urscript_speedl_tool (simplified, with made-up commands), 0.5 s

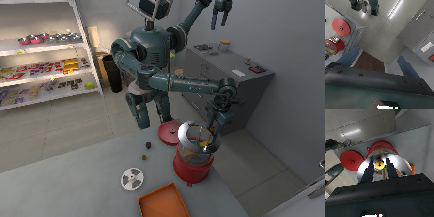R 230 499 439, 0 100 0, 39 0 -92, 33. L 325 208 972, 0 100 0, 70 0 72, 110. Base. Camera 775, 1 66 75, 100 -1 0

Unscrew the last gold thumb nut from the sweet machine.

right: speedl(in_tool([-0.001, 0.000, -0.001, 0.00, 0.00, 0.41]), a=5)
right: rq_move(178)
left: speedl(in_tool([0.000, 0.000, 0.000, 0.00, 0.00, 0.00]), a=5)
left: rq_move(0)
set_base([0.000, 0.000, 0.000])
